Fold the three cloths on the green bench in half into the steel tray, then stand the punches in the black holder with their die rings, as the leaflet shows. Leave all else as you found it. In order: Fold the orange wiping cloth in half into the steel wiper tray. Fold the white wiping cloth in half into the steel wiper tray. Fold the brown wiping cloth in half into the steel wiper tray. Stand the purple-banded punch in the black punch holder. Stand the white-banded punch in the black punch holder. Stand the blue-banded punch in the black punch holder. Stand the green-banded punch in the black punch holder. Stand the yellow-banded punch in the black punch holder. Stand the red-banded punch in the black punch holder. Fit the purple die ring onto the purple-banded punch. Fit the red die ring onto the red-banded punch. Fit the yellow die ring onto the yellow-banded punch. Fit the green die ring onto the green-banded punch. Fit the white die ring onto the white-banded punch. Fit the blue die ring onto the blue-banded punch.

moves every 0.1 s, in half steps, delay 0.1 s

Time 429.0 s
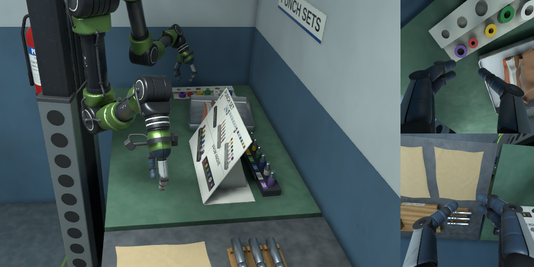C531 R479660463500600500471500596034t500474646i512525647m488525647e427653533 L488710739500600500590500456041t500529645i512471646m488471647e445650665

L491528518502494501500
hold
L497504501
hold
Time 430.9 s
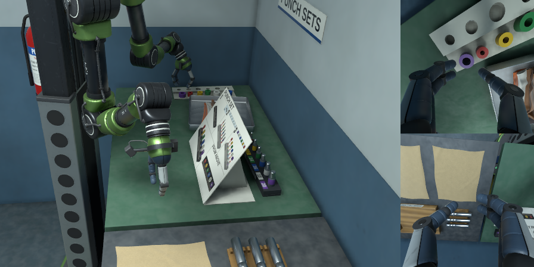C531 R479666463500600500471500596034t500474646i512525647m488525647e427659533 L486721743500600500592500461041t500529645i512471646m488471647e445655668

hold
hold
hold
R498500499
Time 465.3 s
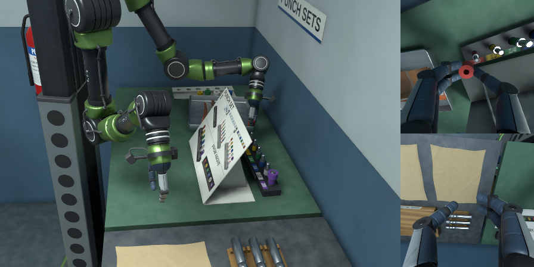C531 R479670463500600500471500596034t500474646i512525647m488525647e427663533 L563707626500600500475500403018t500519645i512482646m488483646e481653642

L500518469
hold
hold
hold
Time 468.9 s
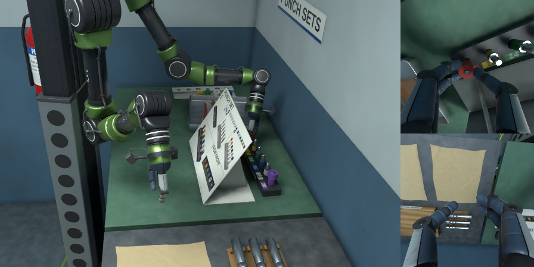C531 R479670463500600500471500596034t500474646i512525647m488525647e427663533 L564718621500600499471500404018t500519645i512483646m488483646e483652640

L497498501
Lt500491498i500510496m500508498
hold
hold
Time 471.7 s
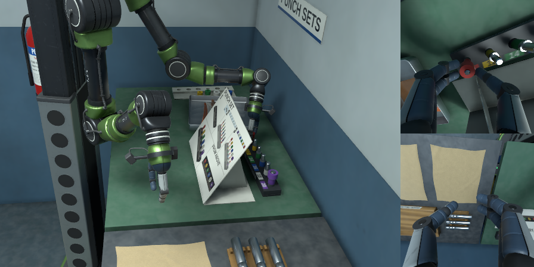C531 R479670463500600500471500596034t500474646i512525647m488525647e427663533 L564718622500600499471500404028t500523646i512478647m488478647e483652641

L498472499
L497468501
L497468501
L497470501
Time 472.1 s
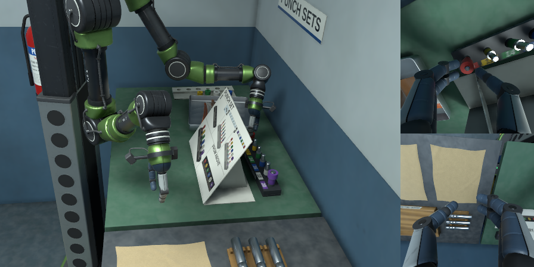C531 R479670463500600500471500596034t500474646i512525647m488525647e427663533 L564713622500600500471500404028t500523646i512478647m488478647e482652641

L497474501
hold
hold
hold
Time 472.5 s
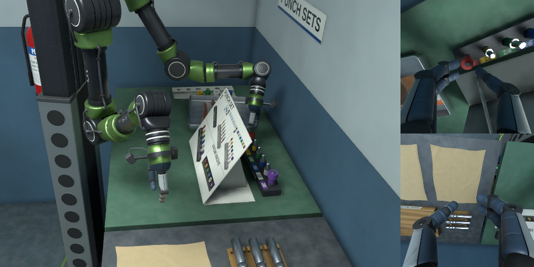C531 R479670463500600500471500596034t500474646i512525647m488525647e427663533 L563710622500600499471500404028t500523646i512478647m488478647e482652641

hold
L503494513500494500500t500502500i500498500m500498500
L504490527500488500500
L505486538500482500500
L504484547500480500500
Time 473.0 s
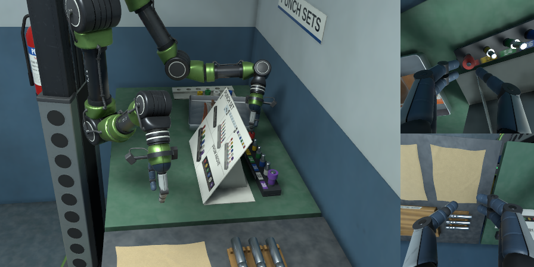C531 R479670463500600500471500596034t500474646i512525647m488525647e427663533 L564709623500600500473500404031t500525646i512477647m488477647e482652641

L503484553502478501500
L501482556502476501500
L498484562502472501500
L495486567500470500500
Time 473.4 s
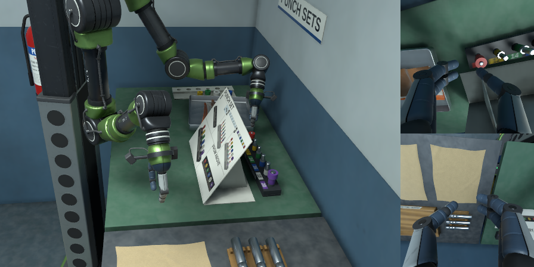C531 R479670463500600500471500596034t500474646i512525647m488525647e427663533 L565707631500600500485500401032t500525646i512476647m488476647e481652644

L495488573500470500500
L491490576500468500500
L489492580501468498500
L484496581501466498500
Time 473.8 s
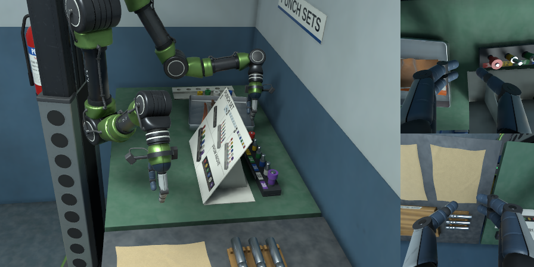C531 R479670463500600500471500596034t500474646i512525647m488525647e427663533 L564705642499600500502500400032t500525646i512476647m488476647e479654648

L477498587502466501500
L469500592502464501500
L464500598502464501500
L457502604500464500500
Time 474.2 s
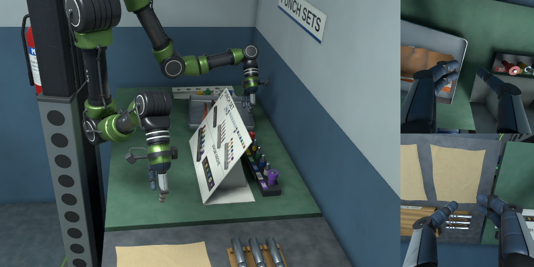C531 R479670463500600500471500596034t500474646i512525647m488525647e427663533 L561704656500600500521500402032t500525646i512476647m488476647e474655651

L451504607500462500500
L445504609500462500500
L441504609502462501500
L439504608502462501500
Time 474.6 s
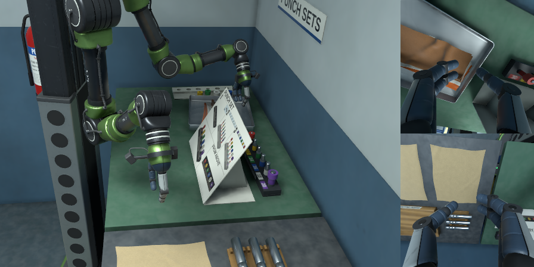C531 R479670463500600500471500596034t500474646i512525647m488525647e427663533 L554705673499600499541500409032t500525646i512476647m488476647e468657655

L440506606502462501500
L439506604500462500500
L440506602501462498500
L439508599503462499500
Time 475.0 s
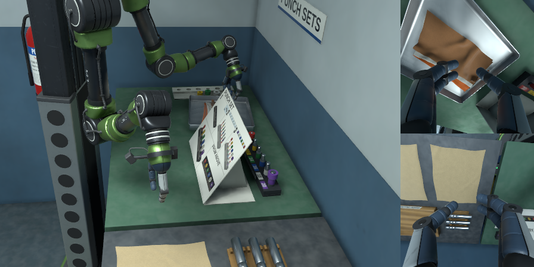C531 R479670463500600500471500596034t500474646i512525647m488525647e427663533 L545706691499600499559500420032t500525646i512476647m488476647e462658658

L436512596502464501500
L435514593502464501500
L435516593500464500500
L435516590500466500500
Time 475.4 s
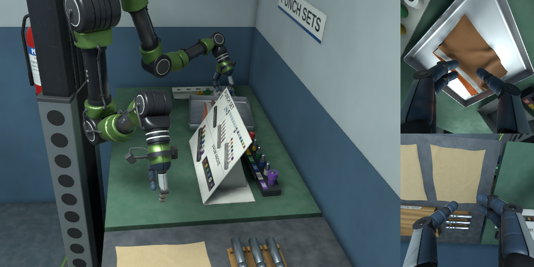C531 R479670463500600500471500596034t500474646i512525647m488525647e427663533 L535708707500600500575500434032t500525646i512476647m488476647e458659661

L436518587502466501500
L440518584502468501500
L444520581502468501500
L447520579502468501500
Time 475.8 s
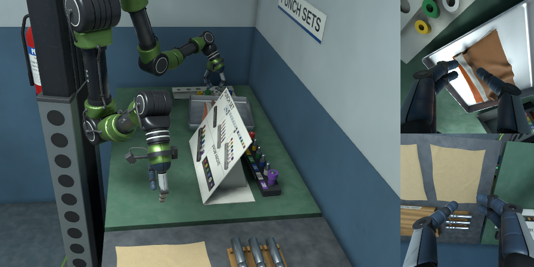C531 R479670463500600500471500596034t500474646i512525647m488525647e427663533 L525711721500600499586500449032t500525646i512476647m488476647e455659664

L451522576502470501500
L454524573502472501500
L456526570500474500500
L459528569501476498500
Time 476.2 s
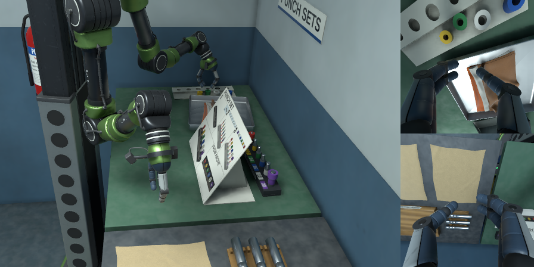C531 R479670463500600500471500596034t500474646i512525647m488525647e427663533 L517715734499600499594500465032t500525646i512476647m488476647e454658668

L464530563503478499500
L470534555502480501500
L480536544502484501500
L487536531500488500500
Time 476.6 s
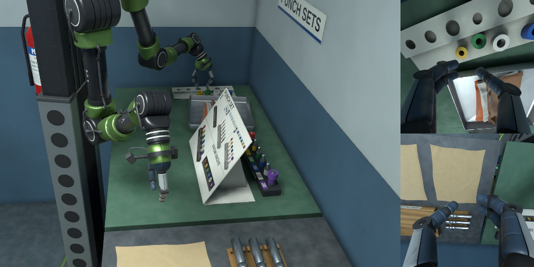C531 R479670463500600500471500596034t500474646i512525647m488525647e427663533 L511720744500600499597500477032t500525646i512476647m488476647e454657673

L493526519
hold
hold
hold
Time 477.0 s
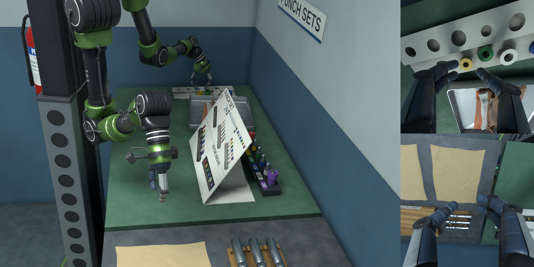C531 R479670463500600500471500596034t500474646i512525647m488525647e427663533 L510725749500600499598500482032t500525646i512476647m488476647e454655676

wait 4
L499498497
hold
hold
L496500498
L496504498500498500500
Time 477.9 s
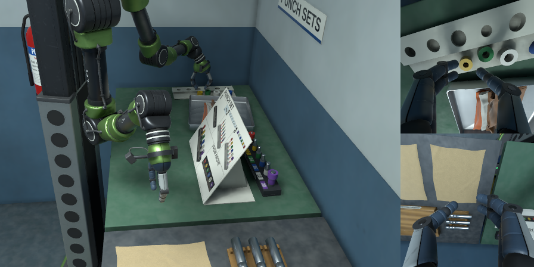C531 R479670463500600500471500596034t500474646i512525647m488525647e427663533 L510725749500600499598500482032t500525646i512476647m488476647e454655676

L496508498
L498512499
L498514499
L499514497503500499500
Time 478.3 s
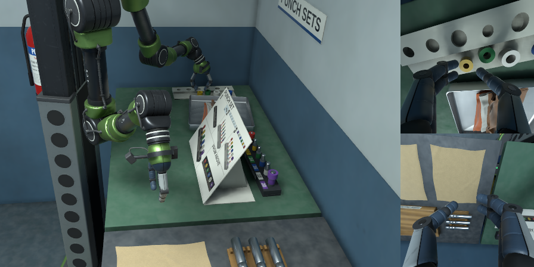C531 R479670463500600500471500596034t500474646i512525647m488525647e427663533 L510727749500600499599500483032t500525646i512476647m488476647e454655676

L497514496
L497514496
L496514498
L496512498
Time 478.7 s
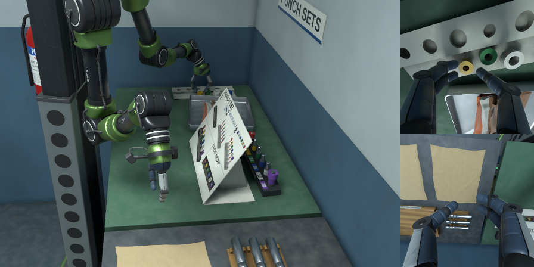C531 R479670463500600500471500596034t500474646i512525647m488525647e427663533 L510729748500600500599500483032t500525646i512476647m488476647e454655676

L498512499
L498512499
L498512499
hold
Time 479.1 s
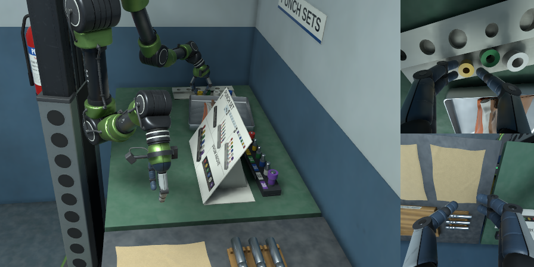C531 R479670463500600500471500596034t500474646i512525647m488525647e427663533 L510732748500600500599500483032t500525646i512476647m488476647e454655676

hold
hold
Lt500498500i500502500m500501500
Lt500494500i500506500m500505500
hold
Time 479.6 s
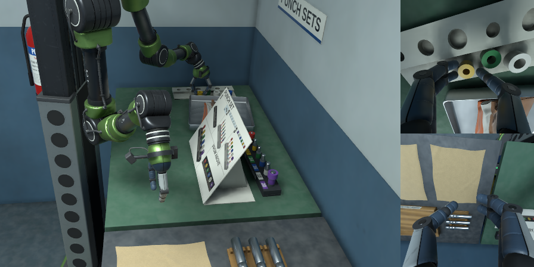C531 R479670463500600500471500596034t500474646i512525647m488525647e427663533 L510732748500600500599500483031t500524646i512477647m488476647e455655676

Lt500494500i500506500m500505500
Lt500499499i500501499m500505500
Lt500498499i500503499m500501500
Lt500493498i500506498m500503499
Lt500488496i500509497m500506497
